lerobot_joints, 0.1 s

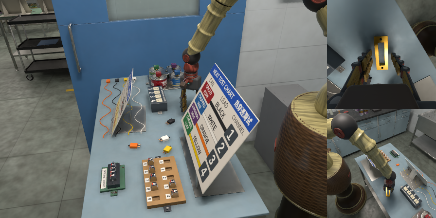R joints 16 39 27 85 1 29 78, 614 -168 889, 0 1 -100, -100 8 0, 54. Torso joints 351. Base. Camera 274 880 1566, 36 -77 -52, -91 -40 -4
{"j1.pos": 16.3, "j2.pos": 39.0, "j3.pos": 26.8, "j4.pos": 84.5, "j5.pos": 0.8, "j6.pos": 29.4, "j7.pos": 77.7, "grip.pos": 41, "t1.pos": 350.6, "forward.pos": 0.0, "left.pos": 0.0, "turn_left.pos": 0.0}

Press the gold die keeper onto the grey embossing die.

{"j1.pos": 16.4, "j2.pos": 40.1, "j3.pos": 27.2, "j4.pos": 84.0, "j5.pos": 0.9, "j6.pos": 28.4, "j7.pos": 77.5, "grip.pos": 41, "t1.pos": 350.6, "forward.pos": 0.0, "left.pos": 0.0, "turn_left.pos": 0.0}
